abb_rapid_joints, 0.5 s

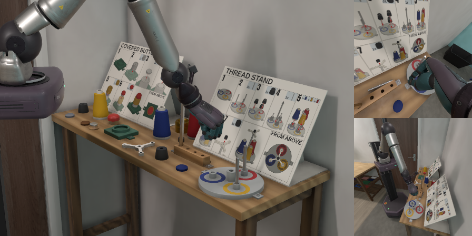R joints -1 51 2 105 -7 -10 36, 582 67 118, -2 34 -94, 93 -34 -14, 0, tips 15 41 124, 17 52 126, 7 43 71, -10 40 63, -21 39 57. Torso joints 813. Base. Camera 359 -1384 674, 8 94 -32, 100 -9 0
MoveAbsJ [-0.9,51.5,2.4,105.2,-6.9,-10.2,36.1], vmax, fine, tool0;
g_MoveTo 0.0;
Set_thumb [15.1,41.3,124.4];
Set_index [16.6,51.5,125.6];
Set_middle [6.7,43.3,71.2];
Set_ring [-9.8,40.4,63.3];
Set_little [-20.9,39.0,57.2];
Set_torso [812.6];
Set_base [0.0,0.0,0.0];

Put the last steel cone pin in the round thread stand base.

MoveAbsJ [9.4,58.2,21.3,93.4,-21.0,9.8,24.0], vmax, fine, tool0;
Set_thumb [15.0,44.7,122.4];
Set_index [17.7,47.6,124.5];
Set_middle [6.7,43.3,68.2];
Set_ring [-9.8,41.4,60.6];
Set_little [-20.4,40.0,55.0];
Set_base [-0.1,0.1,0.0];
